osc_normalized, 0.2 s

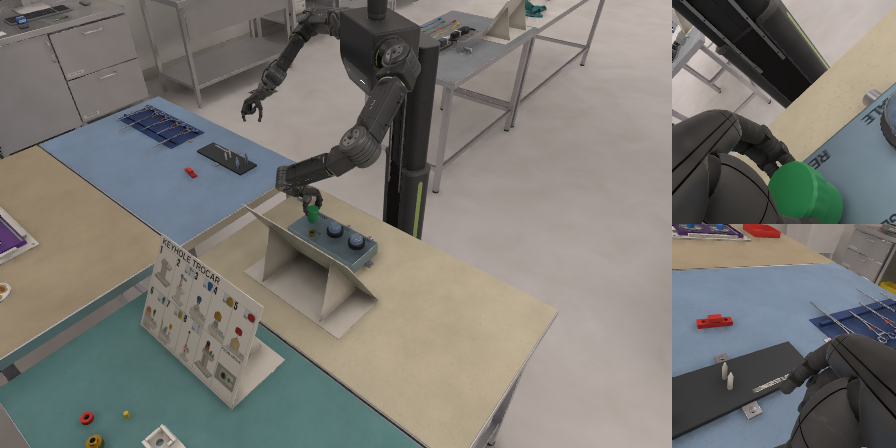R 440 -331 220, 22 41 -88, 88 -47 0, 32, tips 13 8 104, 13 70 105, 5 37 62, -8 34 55, -18 33 50. L 378 184 102, 1 0 -100, 89 45 0, 39, tips 15 -12 104, 20 -64 105, 5 -63 105, -9 -36 47, -18 -35 43. Base. Camera 799 1450 1154, -29 -71 -64, -92 39 -2

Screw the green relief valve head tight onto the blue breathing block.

[0.002, -0.002, -0.001, 0.000, 0.000, 0.000, 0.20, 0.000, 0.000, 0.000, 0.000, 0.000, 0.000, 0.000, 0.000, 0.000, 0.000, 0.000, 0.000, 0.000, 0.000, 0.000, -0.002, 0.005, 0.005, -0.004, 0.003, -0.220, 0.41, -0.009, -0.001, 0.001, 0.000, -0.007, 0.004, -0.001, -0.011, 0.005, 0.000, 0.000, 0.000, 0.000, 0.000, 0.000, 0.000, 0.000, 0.000]
